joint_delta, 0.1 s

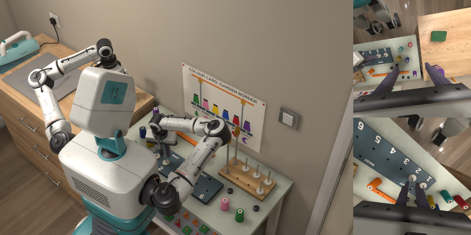R joints 102 7 -109 104 88 -68 75, 400 40 95, 16 6 -98, -38 93 0, 22. L joints 125 58 -100 100 109 -103 34, 442 310 326, 8 -1 -100, 14 99 0, 90. Torso joints 364. Base. Camera -547 -761 1554, 57 43 -70, 56 -83 -6

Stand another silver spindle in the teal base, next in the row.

R523512527509529476489500
